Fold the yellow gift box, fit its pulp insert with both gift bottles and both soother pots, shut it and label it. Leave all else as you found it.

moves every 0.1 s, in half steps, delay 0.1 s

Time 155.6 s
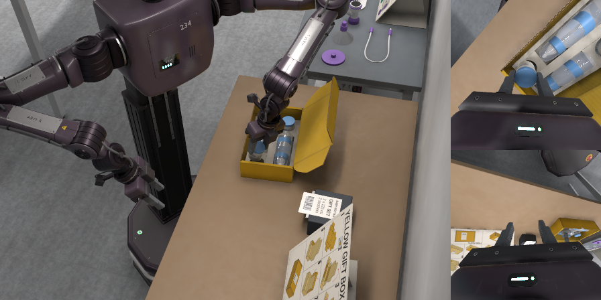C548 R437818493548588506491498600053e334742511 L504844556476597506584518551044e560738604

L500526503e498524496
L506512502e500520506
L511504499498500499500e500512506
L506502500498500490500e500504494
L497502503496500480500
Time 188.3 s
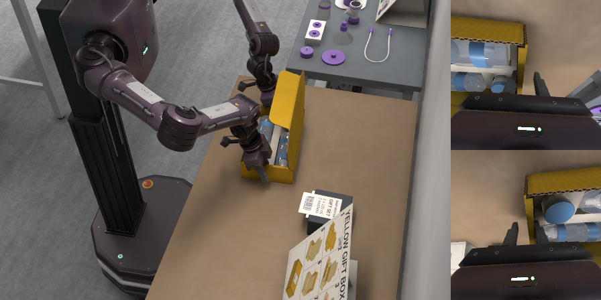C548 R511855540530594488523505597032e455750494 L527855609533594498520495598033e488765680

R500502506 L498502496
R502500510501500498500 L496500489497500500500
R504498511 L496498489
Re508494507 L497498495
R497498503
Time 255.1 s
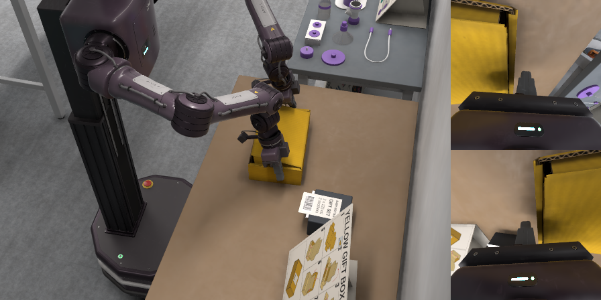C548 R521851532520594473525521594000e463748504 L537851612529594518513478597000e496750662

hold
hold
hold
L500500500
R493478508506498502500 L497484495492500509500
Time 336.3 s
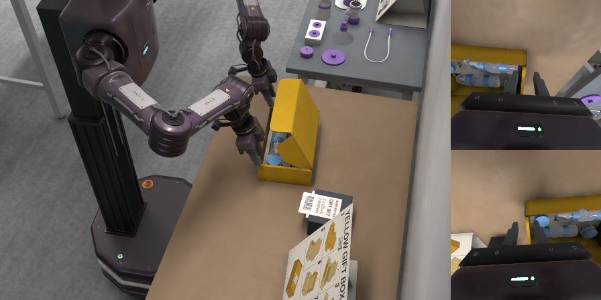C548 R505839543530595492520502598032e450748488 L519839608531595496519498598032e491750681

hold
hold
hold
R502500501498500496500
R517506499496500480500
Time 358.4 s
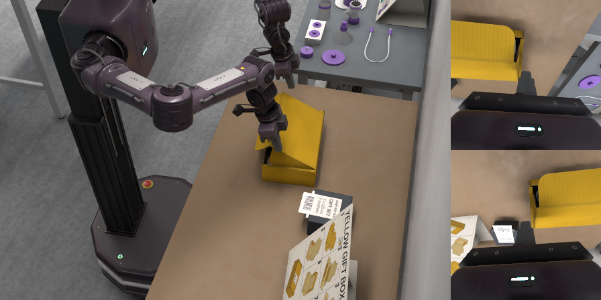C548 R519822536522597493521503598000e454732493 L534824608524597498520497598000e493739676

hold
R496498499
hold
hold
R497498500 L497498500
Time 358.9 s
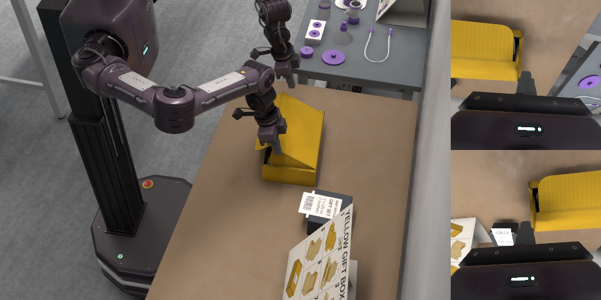C548 R519824537522597492522503598000e454733493 L535824608524597498520497598000e493739676

hold
hold
R486516509500500497500 L483518495497498497500
R479532518500500494500 L473534492497498495500
R484526518 L477528490
R495508514500500497500 L489508491
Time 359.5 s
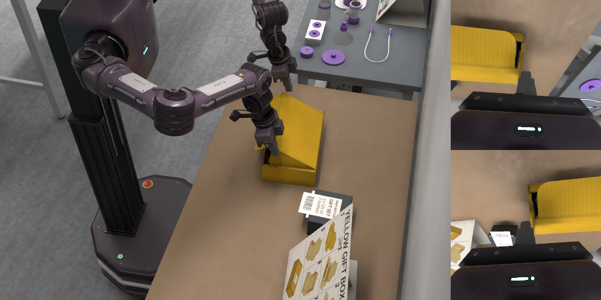C548 R517828539524597492522503598000e454735492 L532828607525597497519498598000e493741677

R501500511 L494500489
R501498511 L496498489
L497498492
R501494508 L497496492
R506478505502498501500 L502478491497500503500
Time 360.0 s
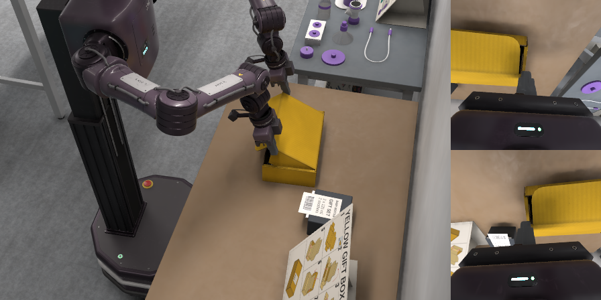C548 R517829541525596491522503598000e455736494 L531829606526597498519497598000e494742675

R514460505503498503500 L512460489498502506500
R520452504505500504500 L519452487496502505500
R526454504507498504500 L522454487496502505500
R533458502507498504500e509480514 L527458487495502506500e503476479
R537462500507498504500 L533462486495500506500e504470477
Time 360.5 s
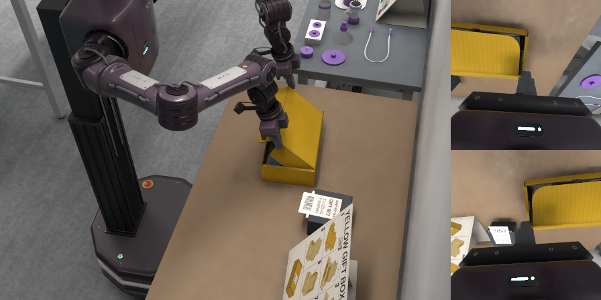C548 R521821540521597493521503598000e456732495 L535821605522597497520498598000e494738674

R540468500507498504500 L537468485495500506500e504466471
R543472500507500501500 L540474485495502506500e505470464
R547476498507500501500 L543476482496502505500e504474459
R547480498507498504500 L544480483496502505500e505484454
R547484498505498504500 L544484483496502505500
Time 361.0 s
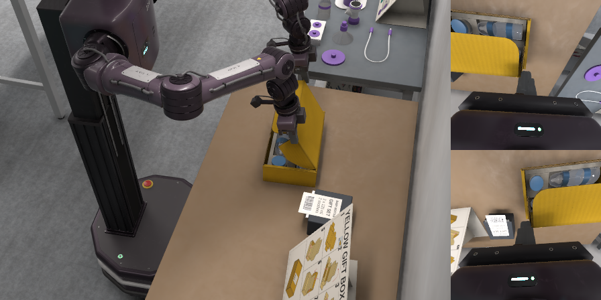C548 R532814537517598497521499598000e459729500 L546814602516599495520501598000e495730666

R548490500505498504500 L546488484496500505500
R547494498505500504500 L546494484498500506500
R541496499503500503500e530504563 L539496486499500504500e504504426
R510498504501498498500e509492524 L505496491498502499500e500492476
R475498513501498493500e487490475 L473498498497502495500e498490527
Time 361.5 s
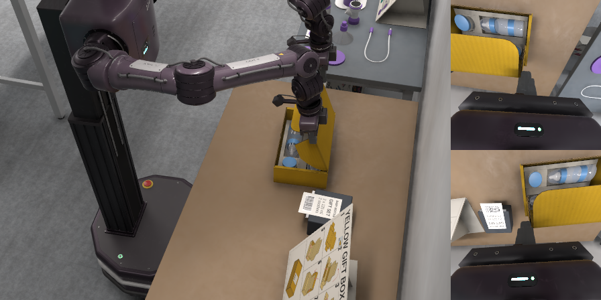C548 R545812535512599500521498598000e467729513 L559812600511599495520503598000e496729652

R456498517501500493500 L453498502495500493500e497492546
R453498517501500493500 L449498503497500495500
R456504517500500494500 L452504503500500494500
R461508514498500496500 L459508504498500496500
R473504498 L475504513
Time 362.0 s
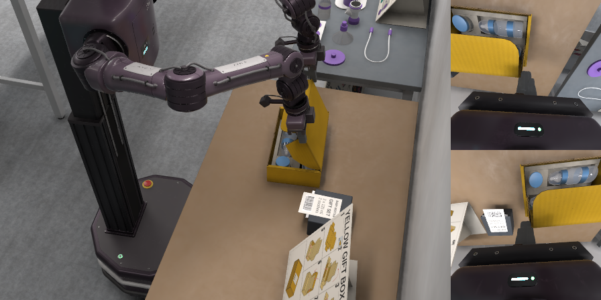C548 R536813537517598498521498598000e461727503 L550813602516599495520502598000e495727663

R483498483 L492498522
R492498482 L500498518500500500500
L499498507
hold
hold
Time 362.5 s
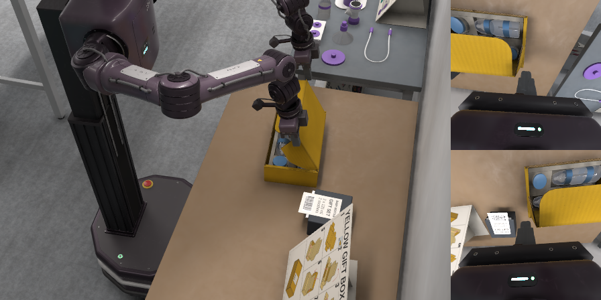C548 R532813535518598498521498598000e458727499 L547813605517598494521502598000e494727668

R465520480498500493513 L475522534501500493513
R431544461495500488524e449516437 L453546565499500486523
R417558467495500488500e446522440 L438558565499500486500
R421562487496500486531e459530456 L432562547499500486529
R428572506498500490500e476536473 L431572524499500492500
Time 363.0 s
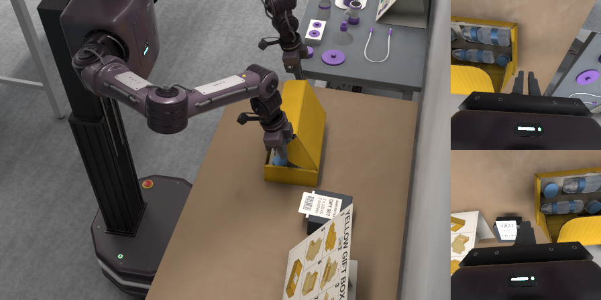C548 R521822529525597495520500598006e449730488 L539822615525597494521501598016e491730682

R441574528497500495511e503538497 L435574499500500494500
R469558560e539532529 L448560457503498497500
R495536581496502499500e562520557 L461538429504498498500
R504516556 L479516448
R498502520 L492502482
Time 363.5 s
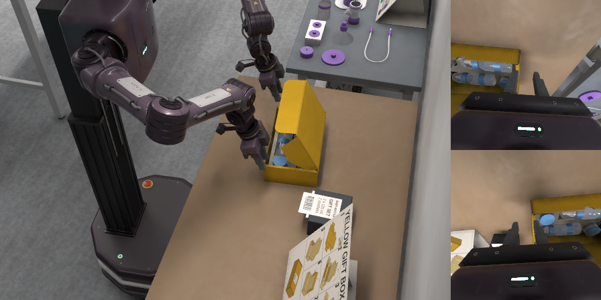C548 R509838540530595492521502598032e452738490 L524838610530595496520498598031e493739678

hold
hold
hold
R500500500
R502500501 L502500501
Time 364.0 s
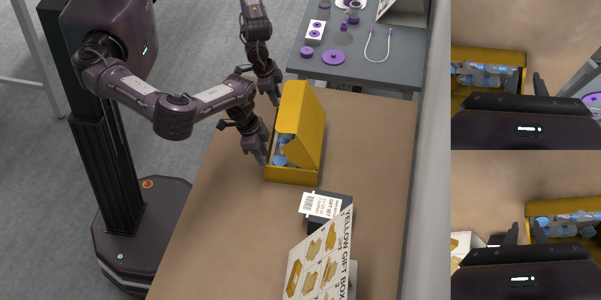C548 R509839542530595491521502598032e454738492 L523839607530595496520498598031e494739676

R502500501 L500500503
hold
L499498502
hold
hold
R498498499500500500540 L498498499
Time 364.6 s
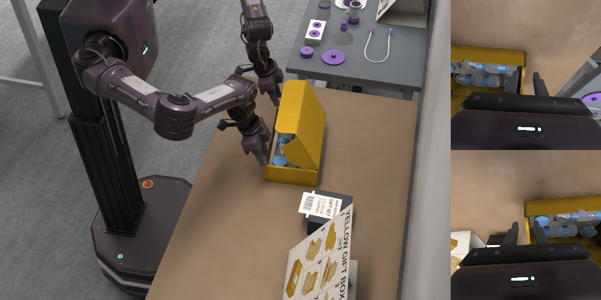C548 R510839543530595491521502598032e454739492 L524839608530595496520498598031e493739676

R500500500500500500540 L497500497
R508502507500498494540 L497500497
R515506516501498487540 L497498497
R520508517500498484540
R520506517502498483540
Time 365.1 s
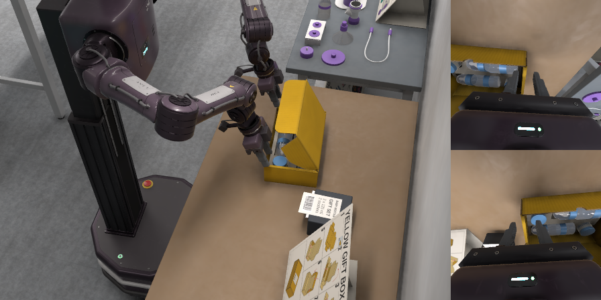C548 R513840545536593492521501598049e455740493 L524839607530595496520498598031e494739676

R520506517500498482538
R517508514500498484500
R515518508501500490500
R514530499e500534503
R513536498e500538503
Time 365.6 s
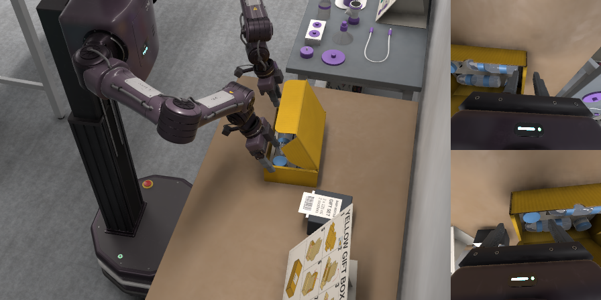C548 R518844548547588492519498598094e456743494 L524839607530595496520498598031e494739676

R513534498
R511530499
R508526497
R507524498
R507520501
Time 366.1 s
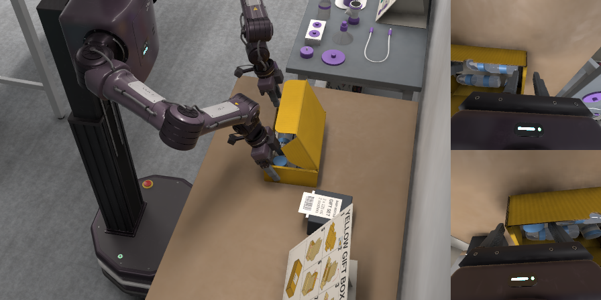C548 R522853547547588492520498598094e456751496 L524839607530595496520498598031e494739676

R503512503
R502502504
R499498507
R499498507
R499498504
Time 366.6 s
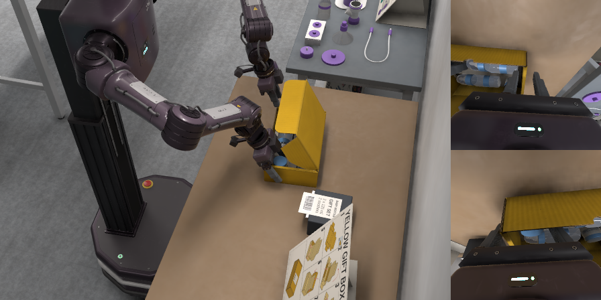C548 R523856548547588493519498598094e457753497 L524839607530595496520498598031e494739676

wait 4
R496496502 L496498499
hold
hold
hold
R497498500500500500497
hold
hold
R498498499500500500510
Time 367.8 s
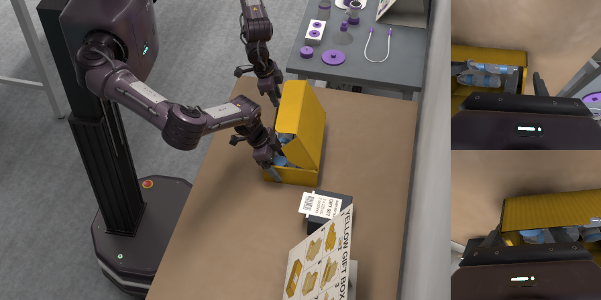C548 R523855548547588493519498598094e458753497 L523839607530595496520498598031e494739675

hold
R497498500500500500505
hold
hold
hold
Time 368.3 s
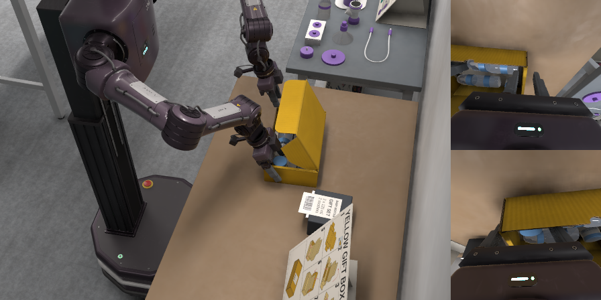C548 R522855548547588493519498598102e457753497 L523839607530595496520498598031e494739675

hold
hold
R497496497
R497494495500500500485
R498494496
hold
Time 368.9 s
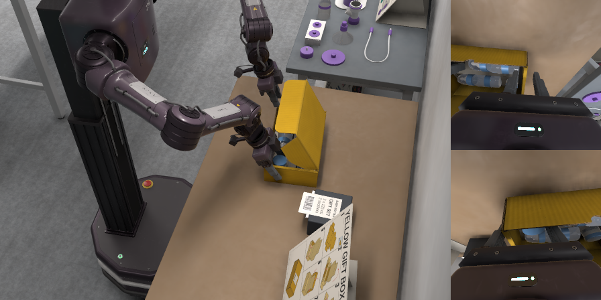C548 R522855548547588493519498598081e457752497 L523839607530595496520498598031e494739675

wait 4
R498498499
R497498497
R497498495
hold
hold
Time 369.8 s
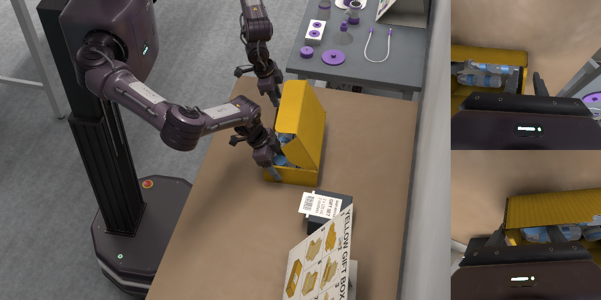C548 R522854547547588493519498598081e457752496 L523839607530595496520498598031e494739675

hold
R498500499
R497500497
L497498500
hold
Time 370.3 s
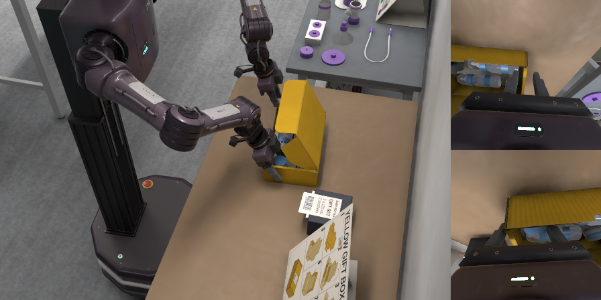C548 R522855547547588493519498598081e456752496 L523839607530595496520498598031e494739676

hold
hold
hold
hold
R498498499
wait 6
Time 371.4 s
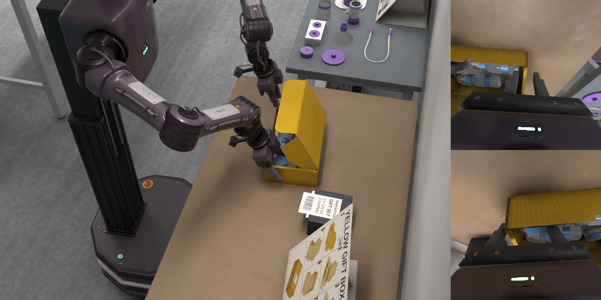C548 R522855546547588493519498598081e456752496 L523839607530595496520498598031e494739676

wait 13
R497498497
hold
hold
hold
R500500503e508494507
R500500506 L497498500501500498486
R501498508
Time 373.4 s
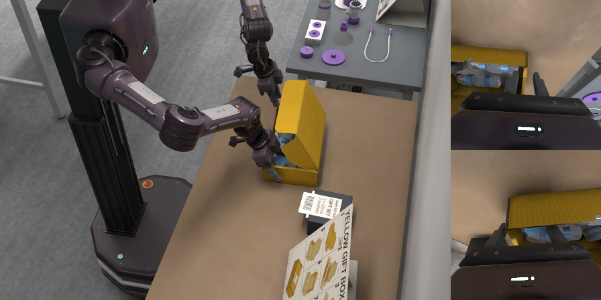C548 R522855546547588493519498598081e457751496 L523839607530595496520498598031e494739676

R496496507 L499500502498500496500
R490476505 L510504498494500479500
R485456505 L518510495490502460500
R483448504 L521510494488502450500e489544528
R480452501500500500479 L524508494487502448500e483558541
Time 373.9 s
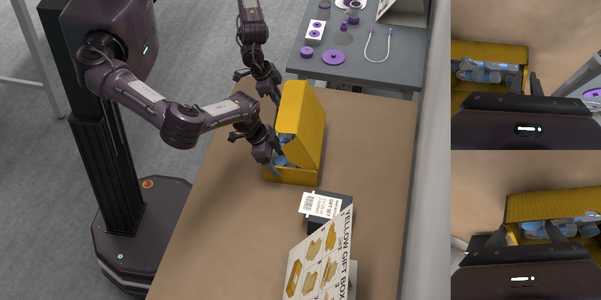C548 R521850548547588493520498598081e456749495 L526840606545589493520498598017e493741677

R474462493499500507500 L529512494487502451500e483546528
R468470485500502516460 L535518493490500457500e500520494
R462478477499502523460 L538520493493498465500
R458482472499504526460 L539522492494500473500e517502454
R466488478498502520471 L536522492495502485500e509512468
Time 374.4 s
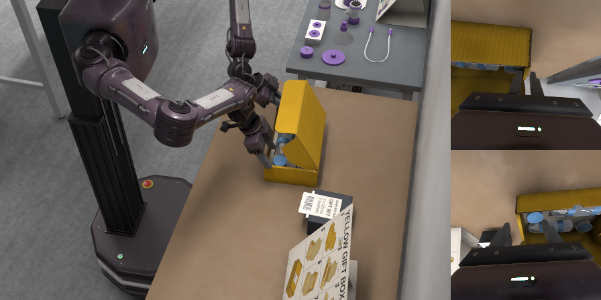C548 R514840545538592492520500598061e454744492 L534845604577563485520499598017e492750679

L531520495498502493483e501524487
R494498500 L518512497
L504504501500500500500
hold
hold
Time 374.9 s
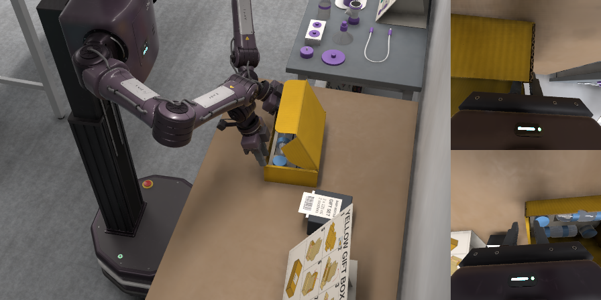C548 R509839542529595491521503598032e453742491 L541849603581557484520499598010e493753675

hold
hold
R499498502
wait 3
L500502500
L499504502e496514505
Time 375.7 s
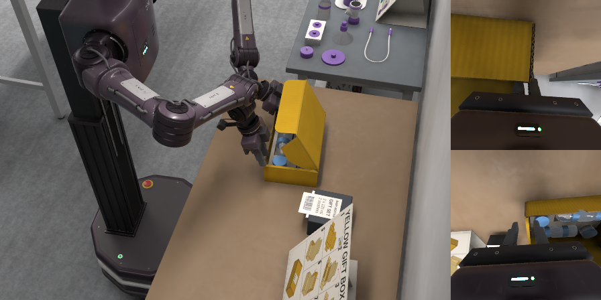C548 R509839542529595491521503598032e453742491 L541849603581557483520500598009e493753675

L499506502e495516506
hold
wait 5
R500500500
hold
R499500502
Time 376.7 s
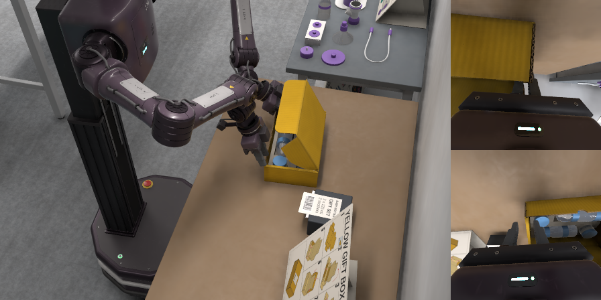C548 R509839542529595491521503598032e453742491 L541849603581556483520500598009e492755676

hold
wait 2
Le496514505
hold
L499508502502500501510e495516506
L499508502502500501508
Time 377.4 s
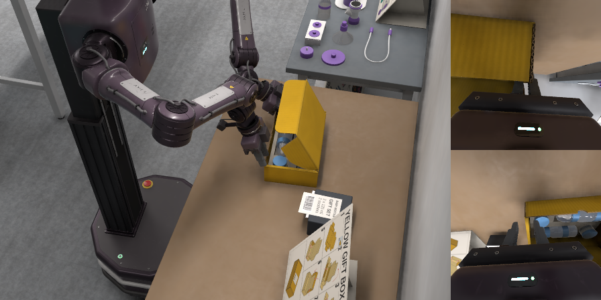C548 R509839543529595491521503598032e453743491 L541849603581557483520500598009e492756677

hold
hold
hold
hold
hold
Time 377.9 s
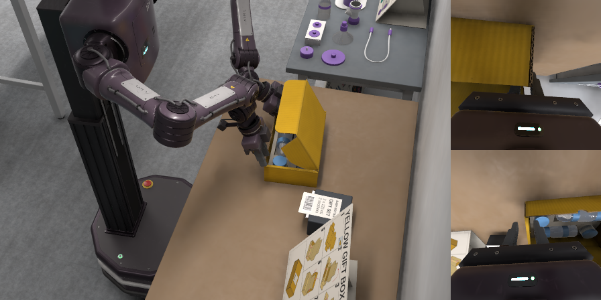C548 R510839542529595491521503598032e453743491 L542851603580557484521499598017e491757677

hold
L496496502
L485484502
L471472506
L457460510
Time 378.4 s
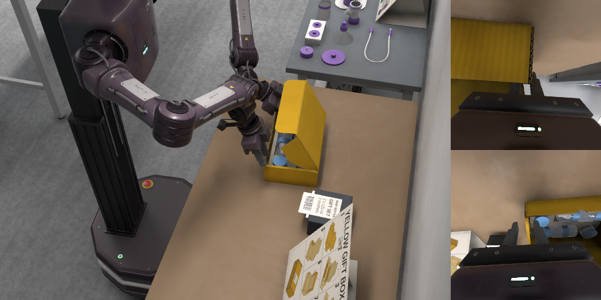C548 R510839542529595491521503598032e453743491 L540849603580557484520499598017e491756679

L450460512500500503505
L461472505504500514500
L476488503506498527500e465546546
L485496505508498533510
L485496505508500536500
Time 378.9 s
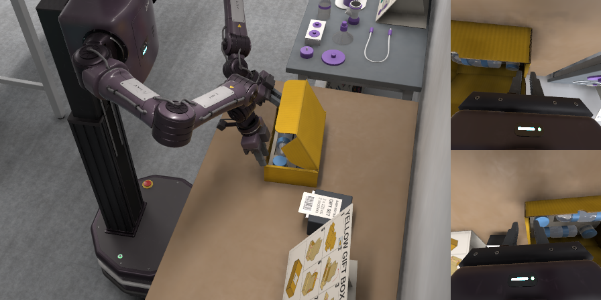C548 R509839543529595491521503598032e453743491 L530841605574566485520499598017e486758689

L482494508511500539500
L479492506511498542515e519510463
L476492506512498547500e528494450
L473488506513498549500e532480451
L482490503508498531500e523480464
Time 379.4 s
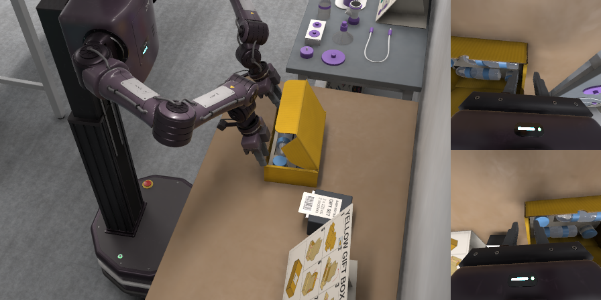C548 R510839543529595491521503598032e453743491 L526840607544590492520498598032e486764685

hold
L497500500502500501500
hold
R499498502500500500468 L497498500
hold
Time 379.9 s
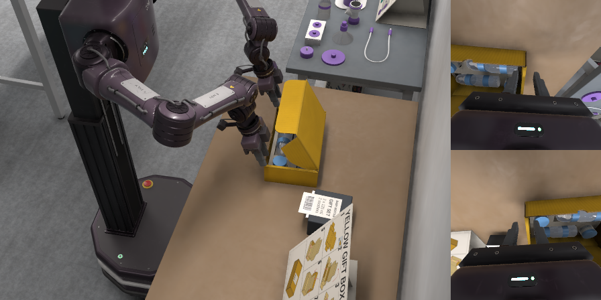C548 R509839543529595491521503598032e453743491 L523839607531595496520497598032e488762681

hold
hold
hold
hold
R499498507
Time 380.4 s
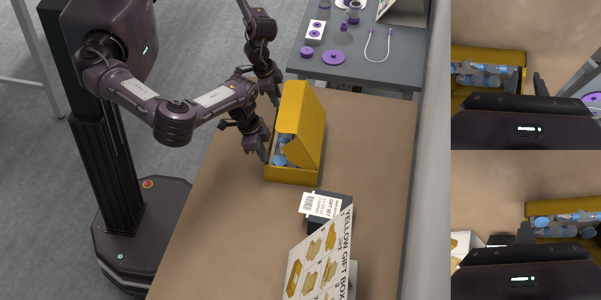C548 R510839543529595491521503598000e453743491 L523839607531595496520497598032e488762681

R504498532502500494500e515500519
R508500555502500491500 L503500500500500494500
R510508565501500493500 L517506499498500477500
R511516563 L528512498496498462500
R507524546 L535516496494498455500
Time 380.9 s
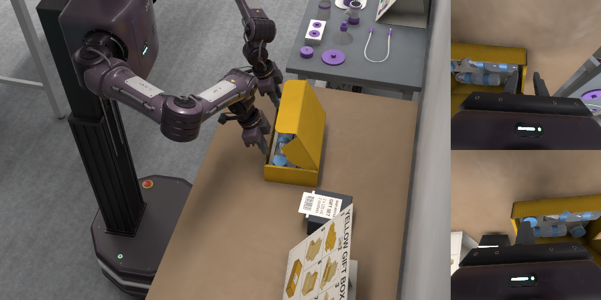C548 R511840553533594492521500598000e458744497 L525840607538592496519496598032e488762682

R502526528 L538518496494498455500
R501522511 L537520495496498465500e496498507
R500514500 L535524493497498476500
R500512497 L539528492497500482500
R500514497 L538530493499500486500
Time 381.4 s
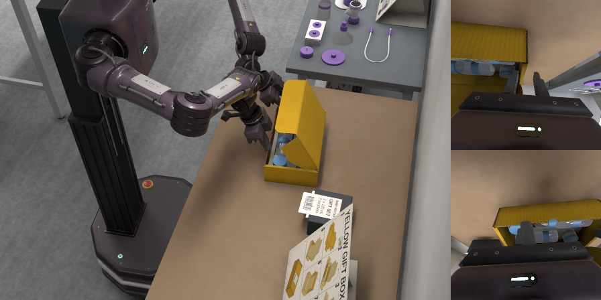C548 R513845560534594492521500598000e462748504 L536845606567574494515494599032e486764685

L539530492498500487500
L535528493499500489500
L523514501
L508502507498500499500
L501498511498500499500
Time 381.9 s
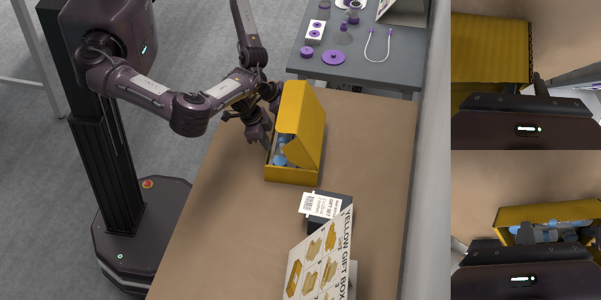C548 R513845560534594492521500598000e462748504 L545853604574567494514493599032e488764679

L501498514
L503498518
R495514496 L505498518
L505500515e503494500
hold
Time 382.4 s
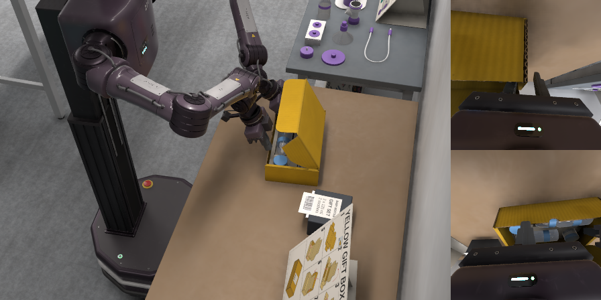C548 R514845560535593493521499598000e462748503 L545852606574567492515495599033e488763681

L504502511
L504504511
L504508511
hold
L504508511
